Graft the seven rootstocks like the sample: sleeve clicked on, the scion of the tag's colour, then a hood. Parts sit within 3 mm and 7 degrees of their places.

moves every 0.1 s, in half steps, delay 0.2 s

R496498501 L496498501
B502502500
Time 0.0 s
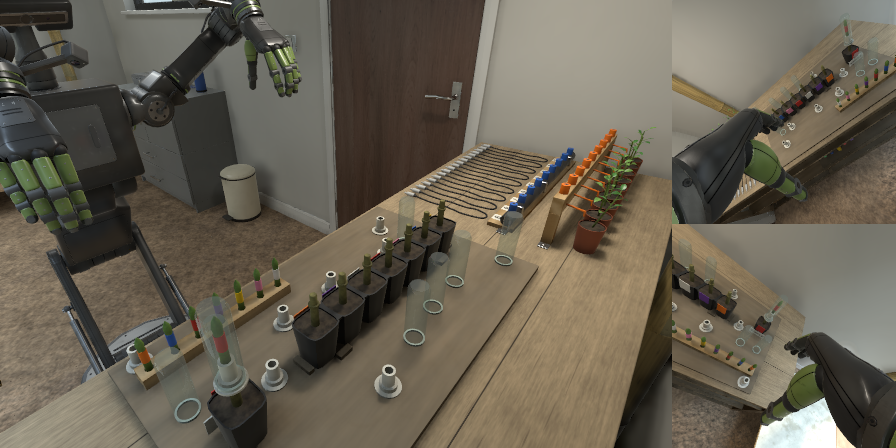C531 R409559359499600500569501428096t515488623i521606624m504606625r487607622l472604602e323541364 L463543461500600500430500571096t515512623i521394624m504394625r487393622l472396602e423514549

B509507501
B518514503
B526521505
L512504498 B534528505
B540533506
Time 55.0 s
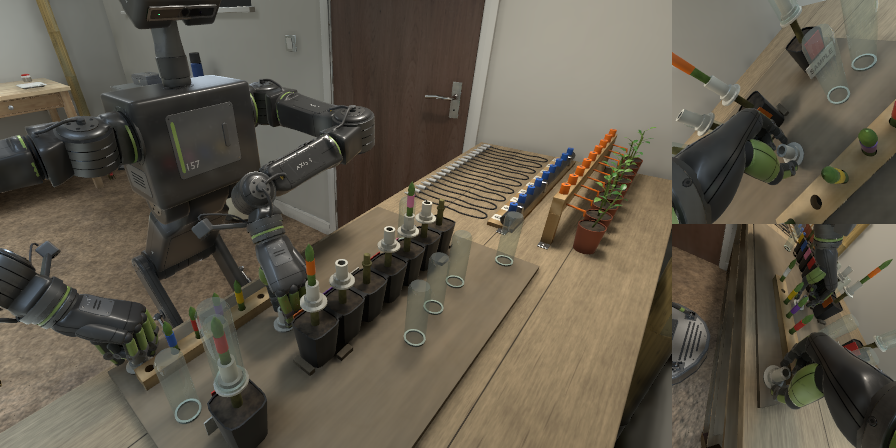C531 R415625352499600500595500530019t515524625i515570626m506544574r490540566l479539560e324560367 L473625372501600501447500585018t515476625i515430626m507456574r490460566l479461560e509564453

R500498502
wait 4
R501496504
R503496504 L502498502
hold
hold
hold
R501498504t501506500i500494500 L501498504t500494500i500507500
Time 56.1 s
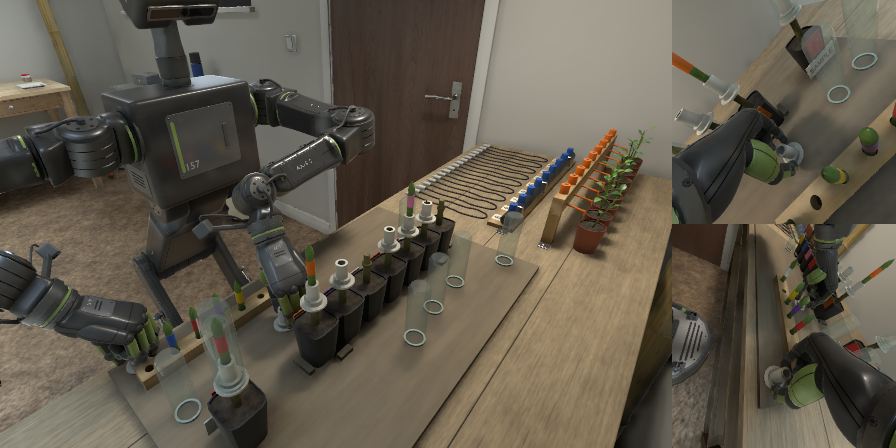C531 R415625352499600501595500531019t515524625i515570626m506544574r490540566l479539560e325560366 L473625372501600501447500585018t515476625i515430626m507456574r490460566l479461560e509565453

hold
Rt500506500i500494500 L501498504t499494500i500507500
Rt500505500i500494500 Lt499495500i500508500
Rt499504500i500494500 Lt500495500i501507500
R500494502t500503500 L501494504t500498499i500504499
R500478502t500507498i501493498m500500499r500500499l500500499 L501476504498498500500t501491497i501508497m500500498r500500499l500500499e500480498
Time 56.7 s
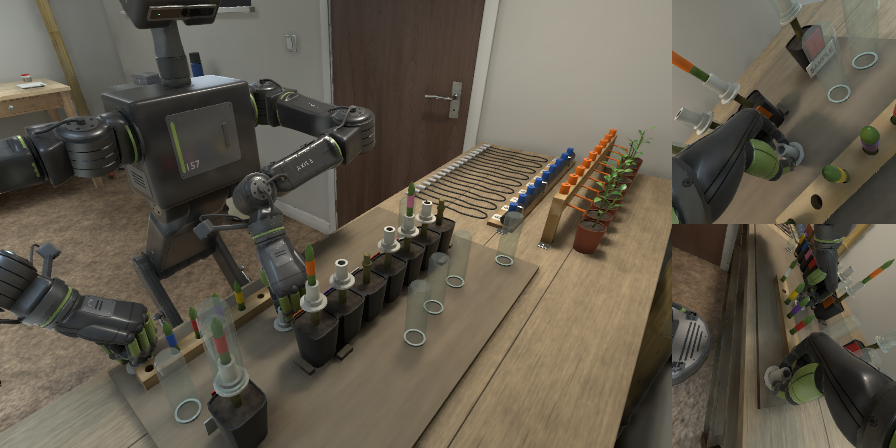C531 R415625352499600501595500531009t515530625i515563626m506544574r490540566l479539560e325560366 L474625373501600501447500585007t515470625i515438627m507456575r490460566l479461560e509565453

R501456504500502500500t501514495i502487495m500500497r500500497l500500497 L500454502t502485495i502514494m500500497r500500497l500500497
R505426505500504498500t502519493i503483493 L501426504500498500500t502481494i503517493
R511408506500504500500t502517494m500500497r500500497 L503404506500496500500m500500497r500500497l501500497
R530406510500508500500t501518495i503482494m500500497r500500497l501500498 L509394509500496500500i503517494m500500497r500500497l501499497
R553416517500510500500t501517495m500500497r500500497l501501498 L516394514500496500500t503481494m500500497e501440510
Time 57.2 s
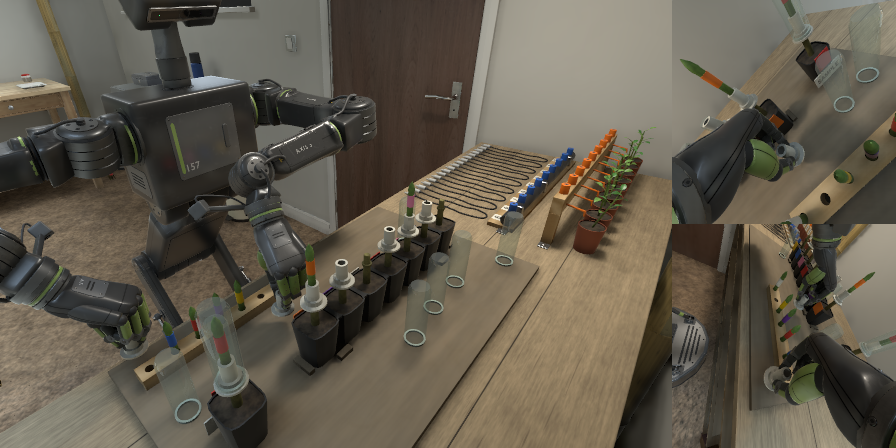C531 R416613352500600501596500529005t515532624i515561625m506544572r490540564l479540557e323560367 L474613373501600500445501584005t515469624i516441625m507456572r490460563l479461557e510559453

R574432522500510500500m500500497r500500497l501501498 L529400522500494500500m500500497r500500497l500500498e509442521
R587446526500512500500m500500497r500500497l500500498 L542406528500492500500m500500497r500500497l500500498e514450530
R593458529500514500500e579498448 L554418539502490500500e520460540
R595466531498514500500m500500497r500501497l500500498 L563426547500488500500t503482494m500500497r499499498l500499498e525466549
R595470531498514500500 L572442552500488500500e530478554
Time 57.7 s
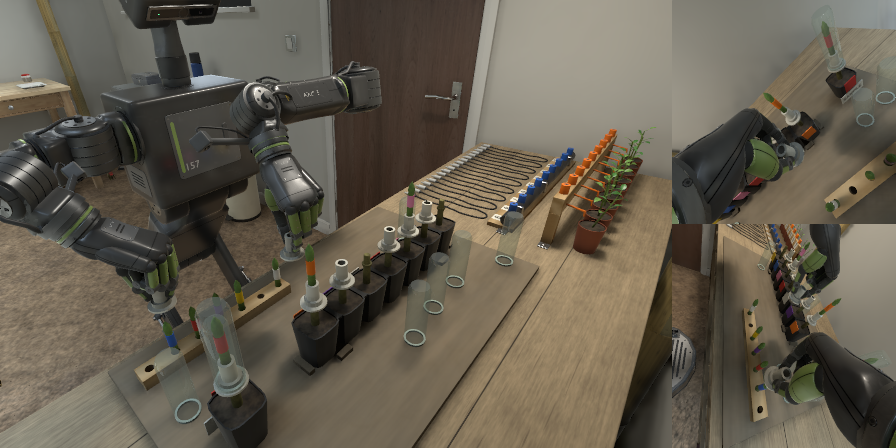C531 R434595357500600501598500519005t516532624i515561626m507544567r490540560l479540554e335560358 L482586378501600500440501580005t514468624i516440626m507456567r491460559l479460553e513544459

R595474531500516500500 L579456555500488500500e533486562
R597476528500516498500m500500497r499501498l500501498 L583468557500486500500m500499497r500499499l500499499e531492564
R597476530500514498500 L585472558500486500500e530498566
R595474531500514498500 L585472560500486500500e526498567
R595474531500514500500i503482493r500502499 L585470560500486500500t504482494r500499499l500499499e522498566
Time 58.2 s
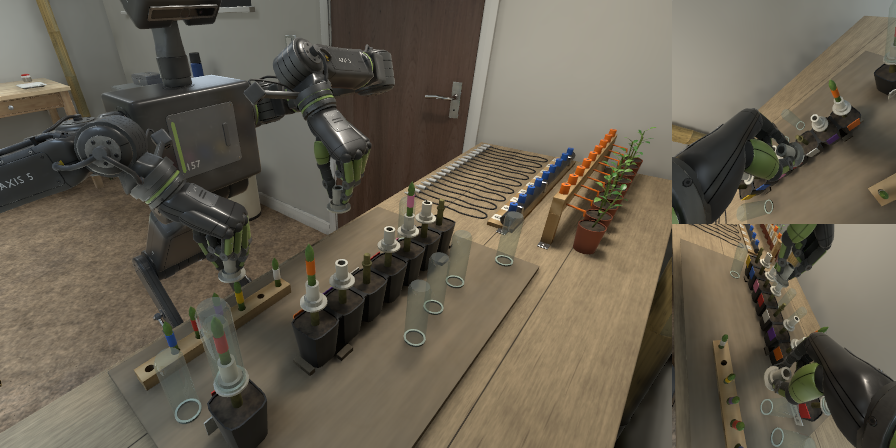C531 R460588365499600500600501506006t516532624i515561626m507545564r490542557l479541552e362557348 L502574392501600500430500572005t514468624i516440626m507455564r490459557l479459552e521539475

R597474530500514500500 L584472561500486500500e517498562
R597476528500514498500 L583472559500486500500
R597478528498516498500 L585472558502486498500
R595482529498516498500 L583474559502486498500
R593494529500514498500 L583480559500486500500
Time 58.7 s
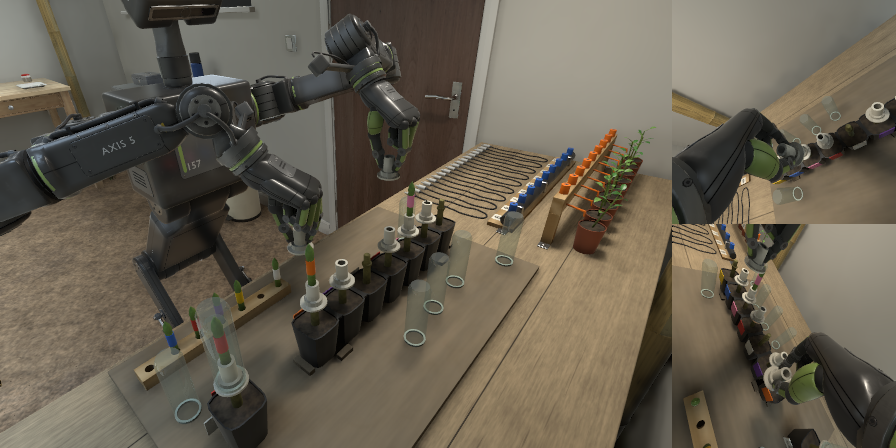C531 R487582372499600500600501492006t516532624i515560626m507545562r490543556l478541551e391551348 L526566408500600500422500562005t515468624i516440626m507455563r490458556l478458551e527538494

R589510528500512498500 L583490559500486500500
R570530520500510500500 L579514555500486500500e505516550
R546544514500508498500 L572538548500488498500e505522548
R521544505500506498500 L554564535500490498500
R504532501 L534582523500492498500
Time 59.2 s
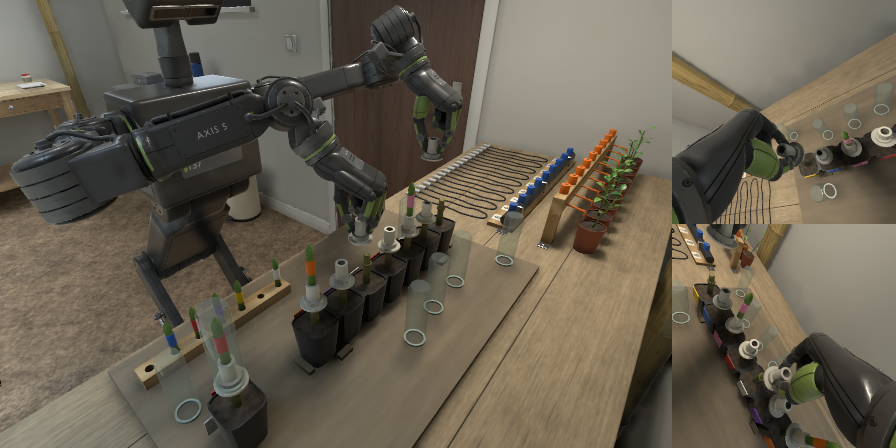C531 R510585379499600500598501480006t516532624i515560626m507545562r490543556l478541551e415549356 L549566424500600500414500551005t516468624i516440626m507455563r490458556l478458551e528541508

R498516500 L516584514500494500500
L507574507500496500500
L501554504
L498536502
L496516499
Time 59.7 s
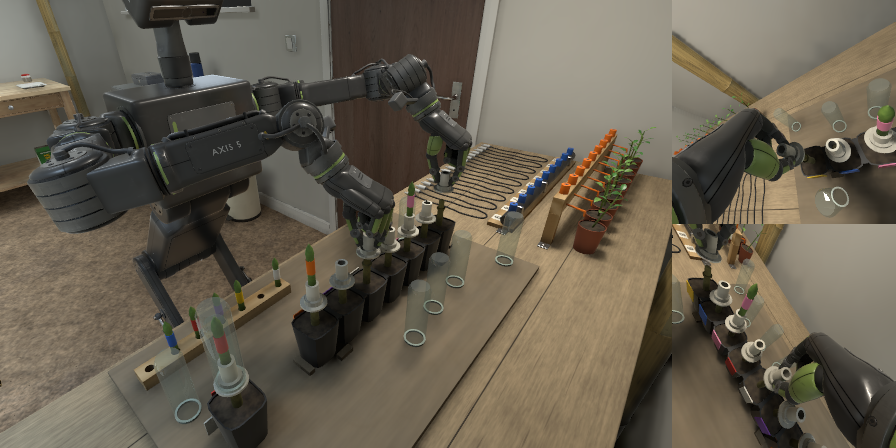C531 R512591380499600500598501479006t516532624i515560626m507545562r490543556l478541551e417553357 L556585429500600500411500547005t516468624i516440626m507455563r490458556l478458551e530551516

L496504499
hold
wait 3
R496498499
R493498497 L496496499
hold
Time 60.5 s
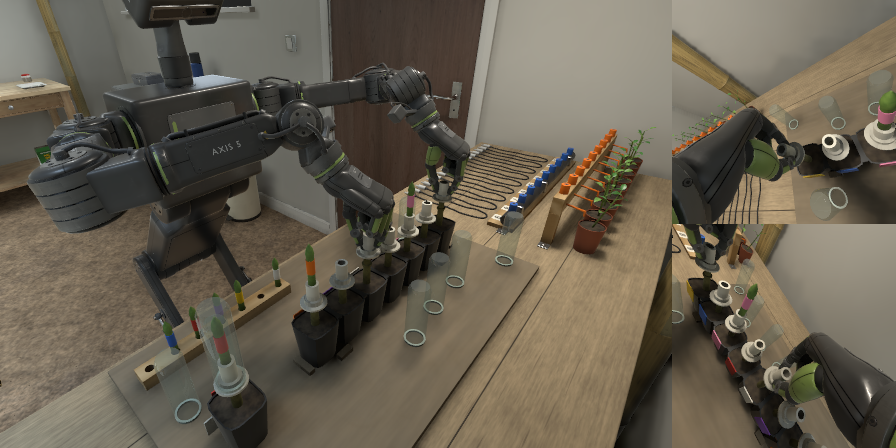C531 R512591380499600500598501479006t516532624i515560626m507545562r490543556l478541551e417553357 L556591429501600500411500546005t516468624i516440626m507455563r490458556l478458551e530553517

L496496499
R496498501
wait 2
L496498501
R496500501 L496502501
R496504501 L498506500
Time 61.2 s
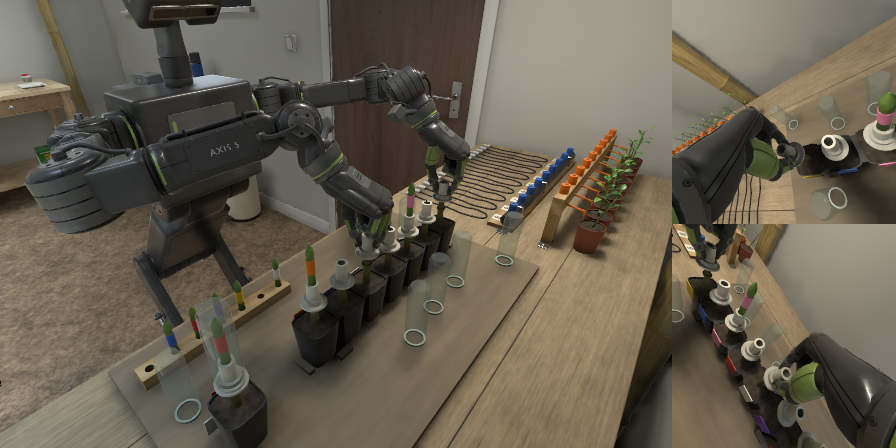C531 R512591380499600500598501479006t516532624i515560626m507545562r490543556l478541551e417553357 L556591428501600500411500546005t516468624i516440626m507455563r490458556l478458551e530553517

R496508501 L498508500
R496508499 L498508500
R498508498t500517494 L496508499e500498498
R498510500 L496508499
R496510501 L496508501
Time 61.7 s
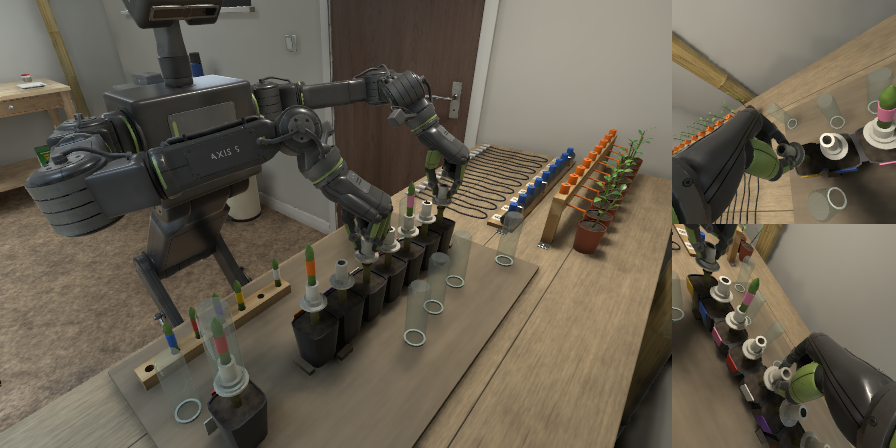C531 R512593380499600500598501479006t516532624i515560626m507545562r490543556l478541551e417554356 L556593428500600500411500546005t516468624i516440626m507455563r490458556l478458551e530554517

R496506501
L498500500
hold
hold
hold
R496500501t502527489i505474488m500500501r500500501 L496500501t504473489i505526488m500500501r500499500l500500501
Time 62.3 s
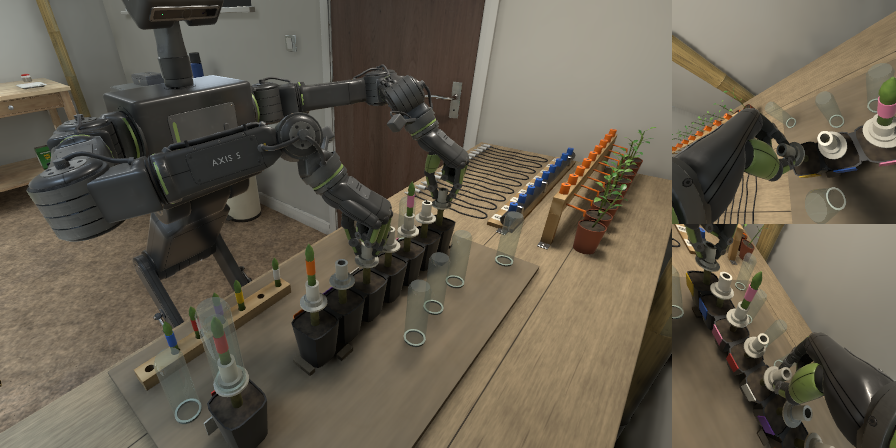C531 R512595380499600500598501479006t515532624i516560626m507545562r490543556l478541551e417555356 L556595428501600500411500546005t516468624i516440626m507455563r490458556l478458551e530554517

R498504500t503533485i506469484 L496506501t505468485i506531484
R498508500t503533485i506468484 L498508500500498500500t505467485i507532484
R496510501i506468483m500501500 L498508500
R496512501r500500499 L496510501m500500499l501500499
R498516500 L498516500
R498520498 L498520500
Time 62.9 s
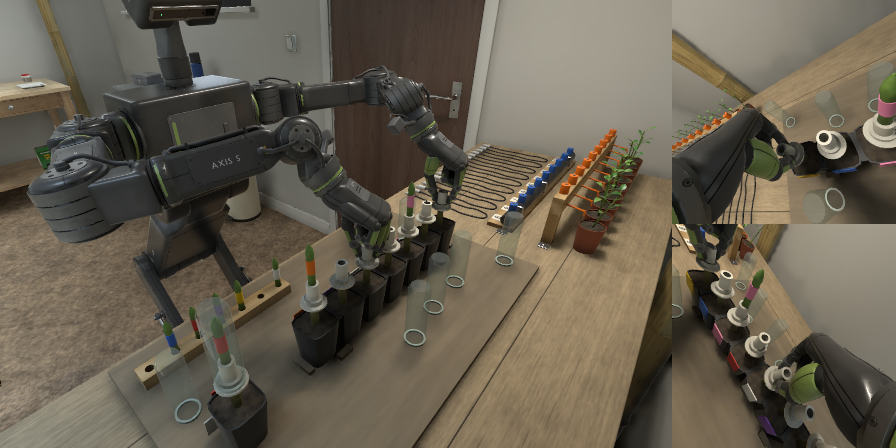C531 R512597380500600500598500479005t514533624i516560625m507545563r490543556l478541551e417556356 L556596428501600500411501546004t516467624i516440625m507455563r490457556l478458552e530555517

R498524498 L498524500
R498530498 L498528500
R498534500 L498532500t503468485i507533483
R498536500 L498538500
R498542500e498510498 L498542500
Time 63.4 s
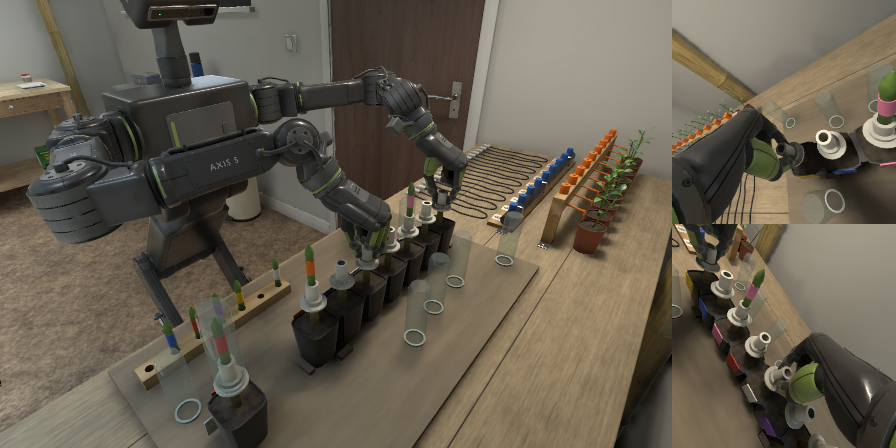C531 R511597380502600499598498479005t514533624i516560625m507545563r490543556l478541551e417557356 L556596428502600498411503546004t516467624i516440625m507455562r490457556l478458551e530556517

R504502497500500502500 L504500497500500502500
R506502497 L506500497
L504502497500500500500
hold
L499504504
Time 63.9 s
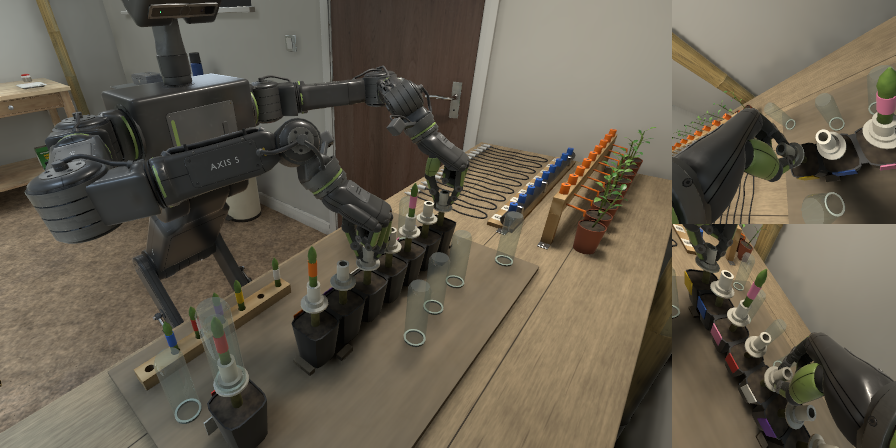C531 R512597379502600499598498479005t514533624i516560625m507545563r490543556l478541551e416556356 L557596427502600498411503546004t515467624i516441625m507455562r490457556l478458551e530555517

hold
hold
hold
hold
hold
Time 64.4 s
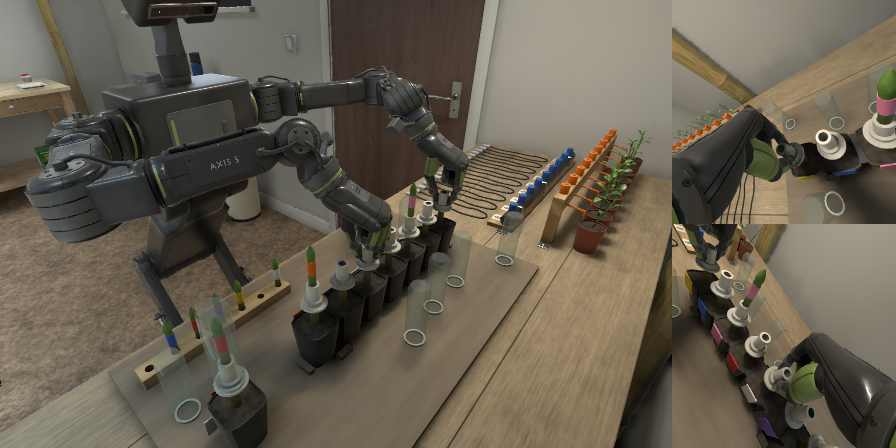C531 R512597379501600499598498479005t514533624i516560625m507545563r490543556l478541551e416556356 L557596428502600498411503546004t515467624i516441625m507455562r490457556l478458551e530555517

R500500502t503524491i503477490 L500500502t502476491i504524490
R500496502t501507498i501493498 L500496502t500493498i501507498
R502484502t499499500i499501500 L500484500t500501500i499499500
R501468504t499497500i495504500 L496466501500502500500t499503500i498497500
R492446501500498498500t499496500i498506500r500500501 L490432499500506500500t500505500i499495500m500500501
R480432499500496498500t501497499i498507500m500499505r500499502l501498502 L479408497500508500500t500505500i499493500m500500502r500502504l500501501
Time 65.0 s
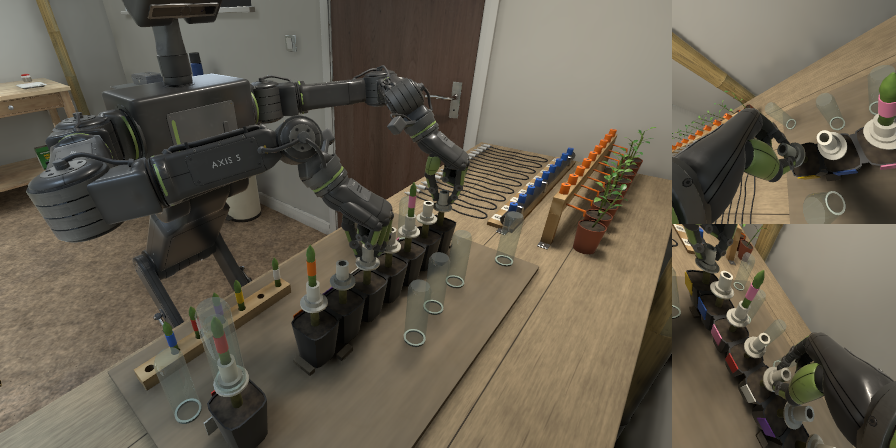C531 R512596379501600499598499479007t514530624i519560626m507545563r490543556l478541551e417555356 L557596428502600499411502545007t515469624i516439626m507455562r490457556l478458551e530555517

R452446491500494500500m500500506r500498506l500498505 L460406488500512498500t500503500i499495500m500501507r500501503l501502505
R427468482500494500500t501499500i498502500m499500506r500499504l500499504 L440420478502516500500t500501500m500501505r500502507l500502504
R408492477502492500500m499500506r500498506l500499503 L421448469502520500500m499501507l500502506
R396506477502490502500m500499504r500499505l500501503 L408474465502522500500m499500505r500500504l500501504e496478472
R394516477500490502500m500499504l500500503e402514476 L402500464500522500500m499500505r500500502l500501504
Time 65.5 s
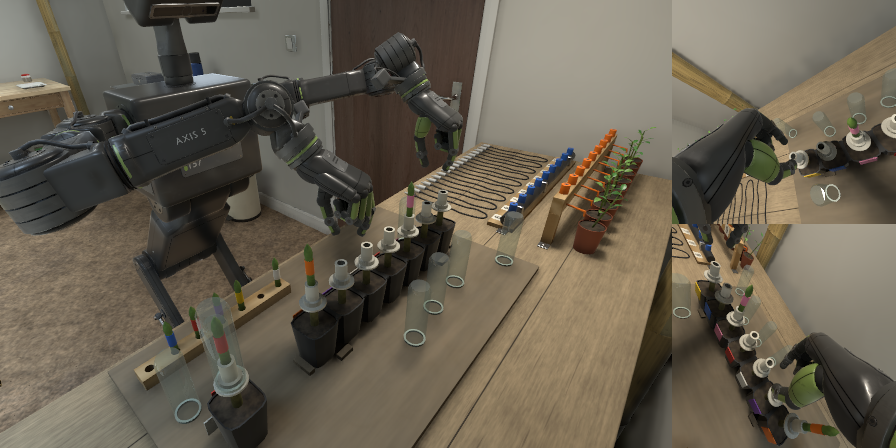C531 R501583377502600499599498483016t514526624i515567625m506545569r490542561l478539555e409551353 L548574424502600499416502555015t515474624i515432626m507456568r490459561l479460555e529547514

R394520479500490502500m500500502l500500504 L398518466500522500500m500500502r500500502
R396520479500490502500m500500502r500500501l500500502 L398526466500524502500m500500502
R396524477500490502500l501500501 L402530464502524502500
R398524476500490502500 L402532464502524500500
R398526478500490502500 L400530466500524500500
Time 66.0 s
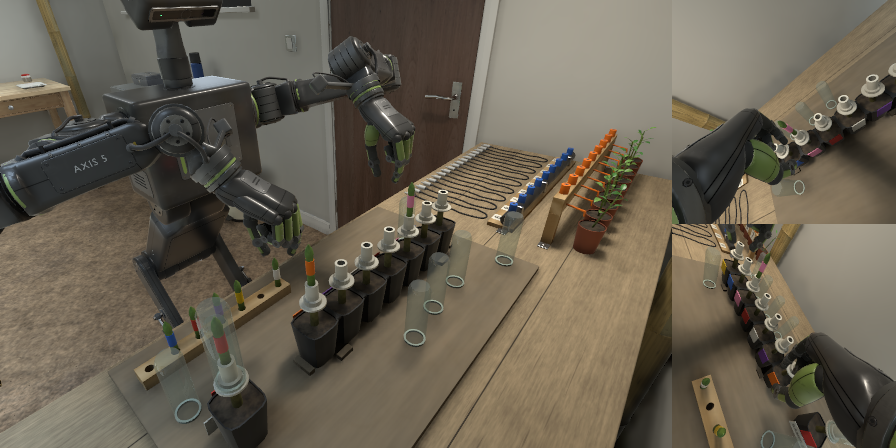C531 R473588370501600500600499492015t514526624i515567625m506544574r490540566l478539559e381555346 L521577414501600499430502572015t515474624i515432626m506457573r490459565l478461559e529545505

R400532480500490502500 L402530466500524502500e491504441
R404540481500490502500 L402530466500522502500e487500435
R417552484502492502500 L402530468500522500500e484506432
R434562487502492502500 L404534467500524500500e480510430
R461566494500494502500 L409542469500524500500
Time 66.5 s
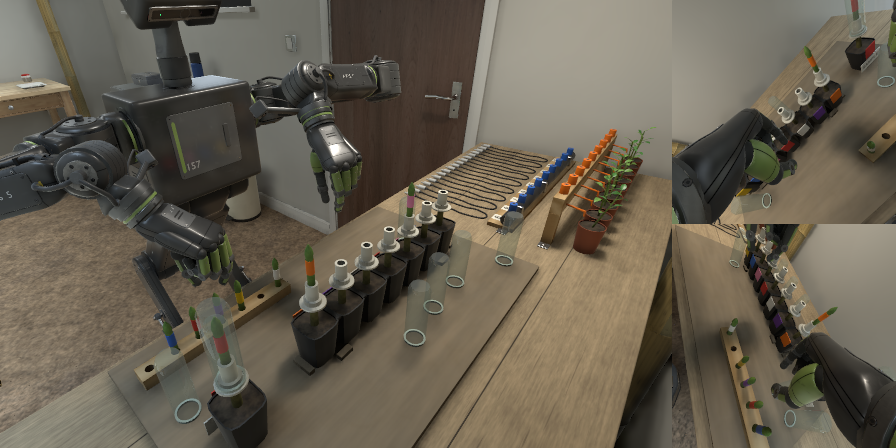C531 R446598363500600500600500501015t514526624i515567625m506544574r490540566l479539559e350560351 L494586404501600500448501585015t515474624i515432626m506457574r490459565l478461559e527546489

R486566498 L413550470500522502500
R498550502 L428562476500518502500
R501532504 L445574482500516500500
R501514504 L468576490500510500500
L488570498498506500500e497536490
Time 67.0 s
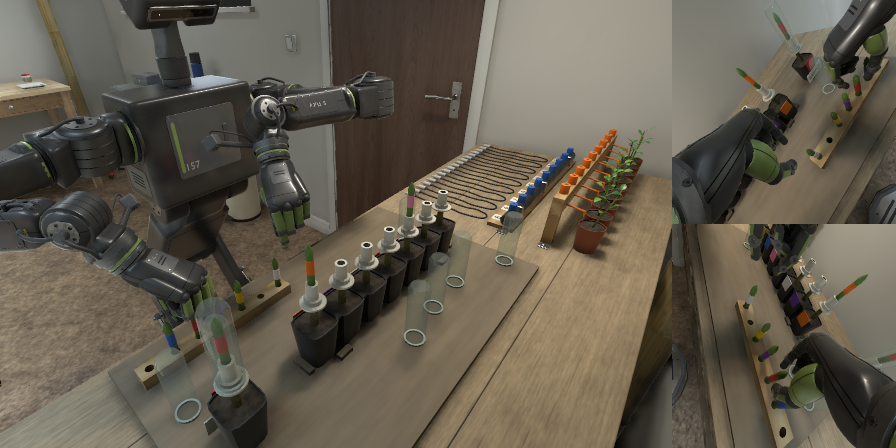C531 R438614362499600501600501505015t514526624i515567625m506544574r490540566l479539559e339563356 L471600395501600501466500594015t515474624i515432626m506457574r490459565l478461559e521551471

L497552505e500528498
L501532504
L500514502
hold
L501498504500502500500
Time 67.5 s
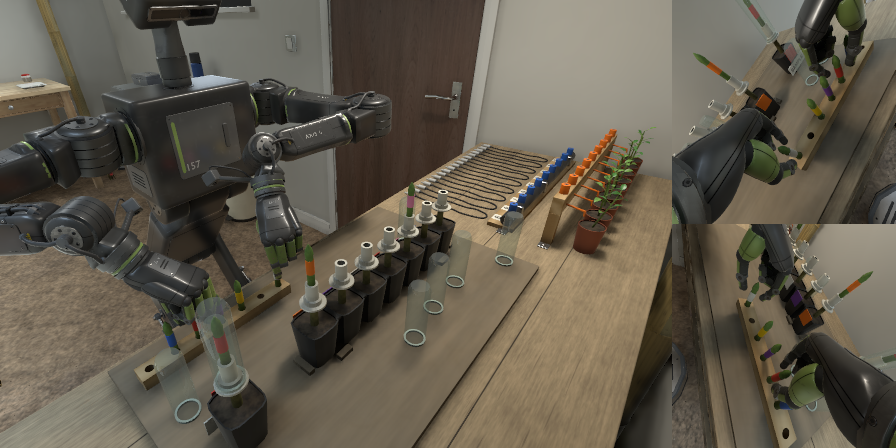C531 R438615362500600501600500505015t514526624i515567625m506544574r490540566l479539559e339564356 L468615394501600500470500595015t515474624i515432626m506457574r490459565l478461559e520561467

hold
hold
hold
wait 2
R503498504 L503498504
hold
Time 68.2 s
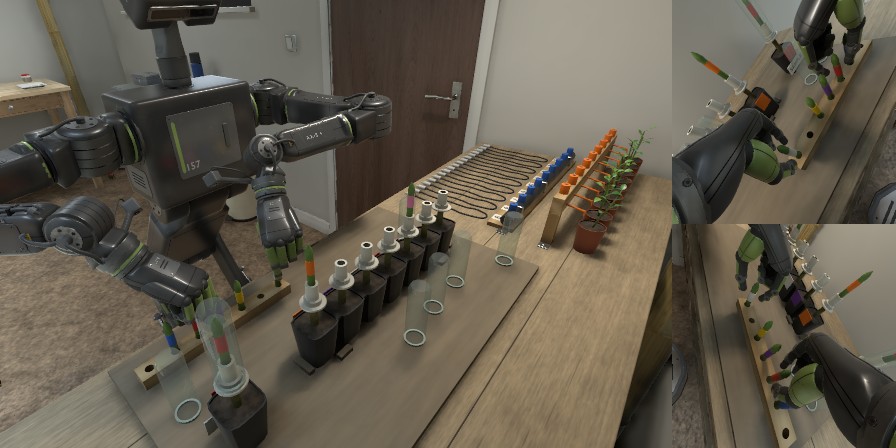C531 R438615362500600501600500505015t514526624i515567625m506544574r490540566l479539559e339564356 L468615394501600501471500596015t515474624i515432626m506457574r490459565l478461559e520561467

hold
hold
Lt500495500i501507499
L498498500
hold
Lt500496500i500504500
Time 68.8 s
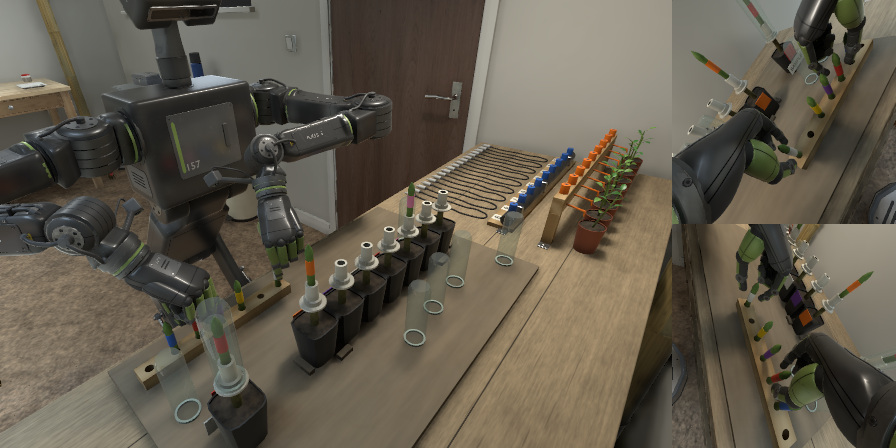C531 R439615362500600501600500505015t514526624i515567625m506544574r490540566l479539559e340564356 L468615394501600501471500596011t515472624i516435626m506457574r490459565l478461559e520561468

Lt500497500i500503500
Lt500496500i500504500
Lt500496500i500504500
Lt499500500i500501500
Lt500496499i500504499m500500499
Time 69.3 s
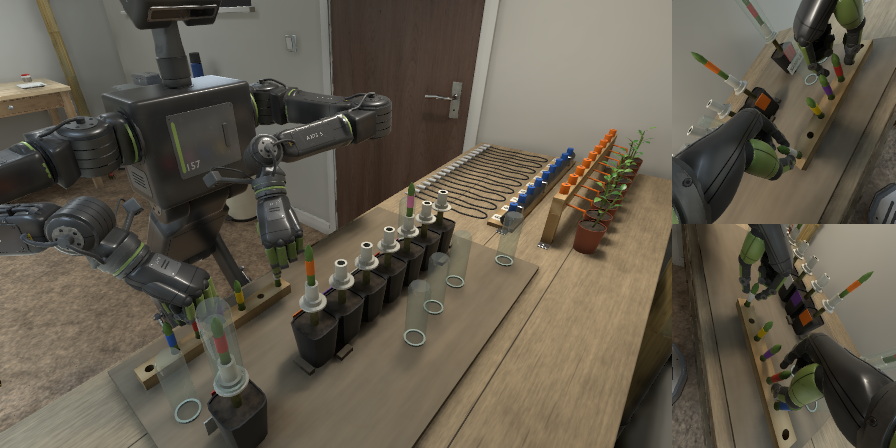C531 R439615362499600501600500505015t514526624i515567625m506544574r490540566l479539559e340564356 L468615394501600501471500596003t515467624i516441625m506456574r490459565l478461559e520561467

Lt501495498i501505498m500500497r500500497l501499498
Lt501493498i501506498
Lm500500497l501499497
Lm500500497r500500497
L500494502m500500497l500500498
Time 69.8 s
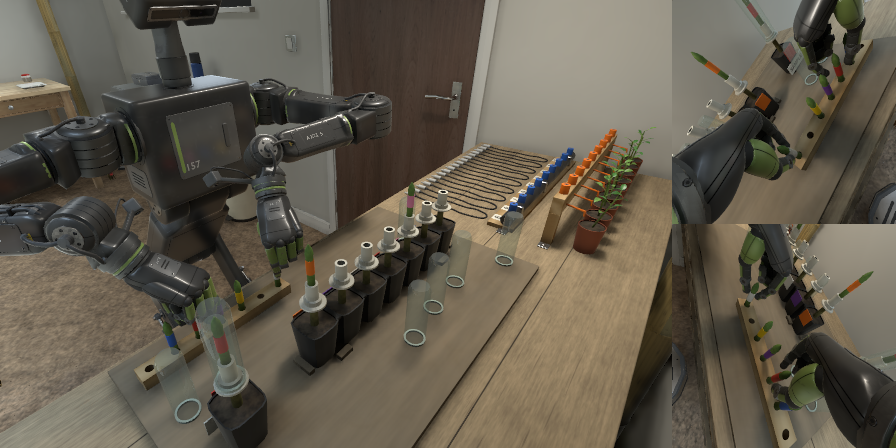C531 R439615362499600501600500505015t514526624i515567625m506544574r490540566l479539559e340564356 L468615394501600501471500596002t515466624i516442625m506456572r490459563l479461558e520561467

L500478502m500500497r499500497l500500498
L501456504
L502428502
L508410501m500500498r500499499l500499499e499442506
L518402497
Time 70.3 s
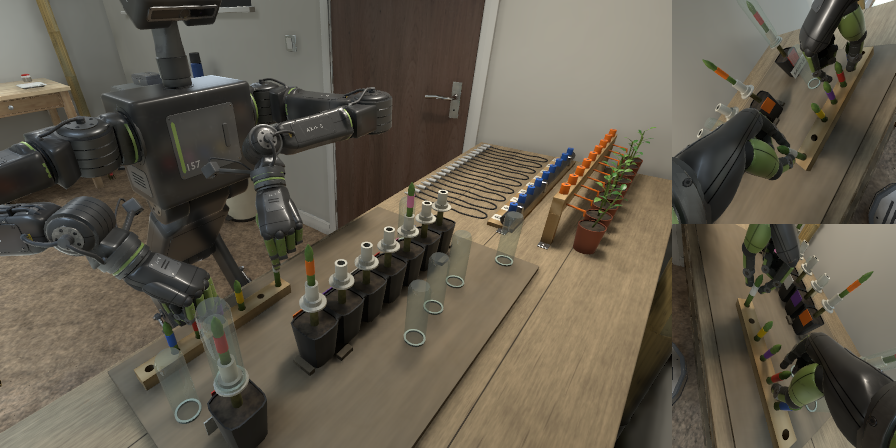C531 R439615362499600501600500505015t514526624i515567625m506544574r490540566l479539559e340564356 L468609394501600501471500596002t515466624i516442625m506456568r490459560l479460555e520559468

L527400494
L539406488
L550412485
L562426481
L574438479
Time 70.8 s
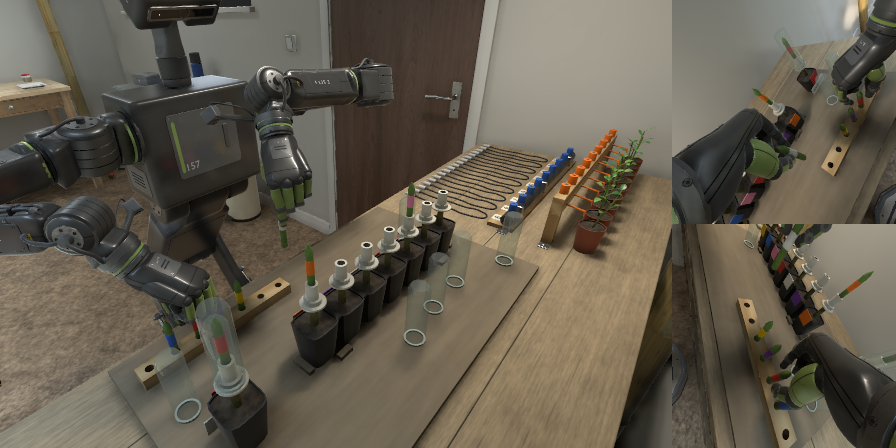C531 R439615362500600501600500505015t514526624i515567625m506544574r490540566l479539559e340564356 L476583391501600501470500596002t515466624i516442625m506456566r490459559l478459554e521545471

L583450476
L587460473
L589474473498498500500e500496502
L585490474e503504504
L570510480e504516499
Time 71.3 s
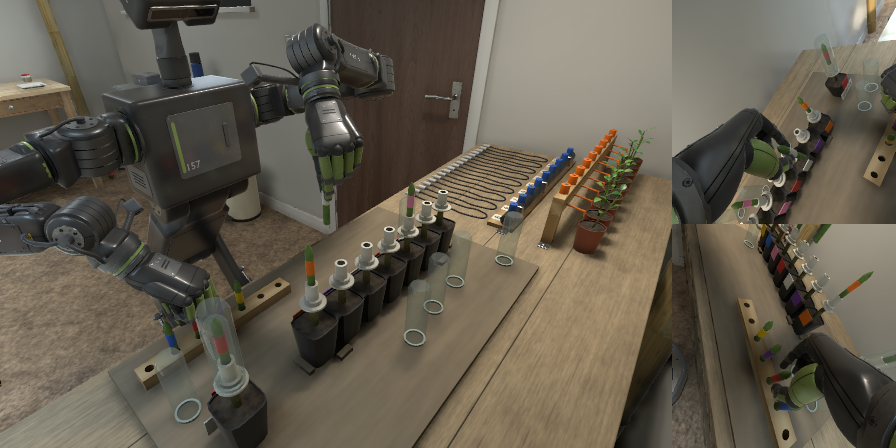C531 R439615362499600501600500505015t514526624i515567625m506544574r490540566l479539559e340564356 L498569384501600501470500595002t515466624i516442625m506456566r490459559l478459554e521541475

L549530487e503520495
L527534494
L510528501
L500516502
hold
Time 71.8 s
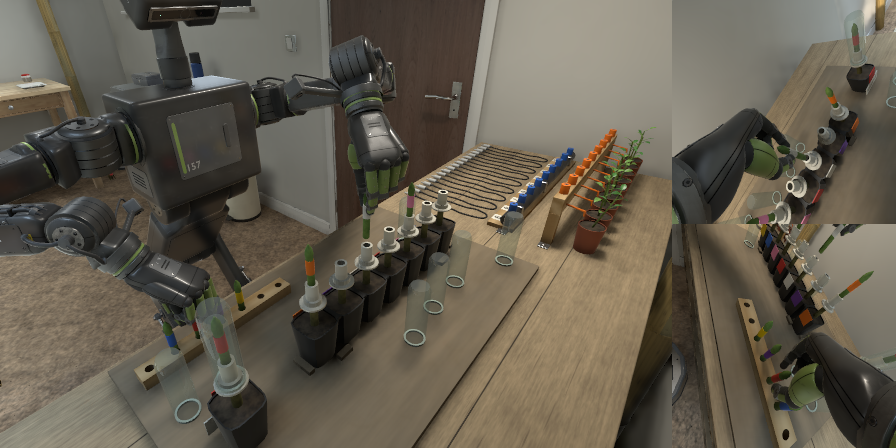C531 R439615362499600501600501505015t514526624i515567625m506544574r490540566l479539559e339564356 L512574379501600500470500595002t515466624i516442625m506456566r490459559l478459554e522545475

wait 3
L501498504
L501500504
L500502502
L500506502
L500508502
